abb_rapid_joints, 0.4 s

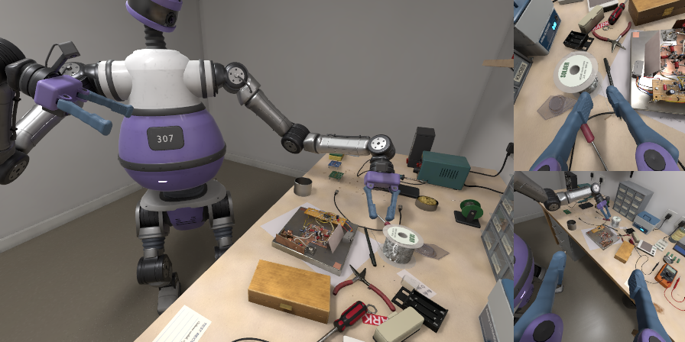R joints 51 26 -28 115 -90 84 -13, 433 -42 363, 4 85 -52, 99 -10 -8, 100. L joints 15 42 23 67 70 -76 119, 525 599 76, 64 -33 -69, -45 -89 0, 24. Torso joints 235. Camera 971 146 466, -88 19 -43, 21 98 -1
T_ROB_R: MoveAbsJ [51.2,26.2,-27.8,115.4,-89.5,83.7,-13.2], vmax, fine, tool0;
T_ROB_R: g_MoveTo 100.0;
T_ROB_L: MoveAbsJ [14.5,42.2,23.0,66.8,70.4,-75.7,118.6], vmax, fine, tool0;
T_ROB_L: g_MoveTo 24.2;
Set_torso [235.3];

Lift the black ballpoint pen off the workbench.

T_ROB_L: MoveAbsJ [11.1,39.3,23.7,67.6,69.9,-72.9,116.6], vmax, fine, tool0;
T_ROB_L: g_MoveTo 14.2;
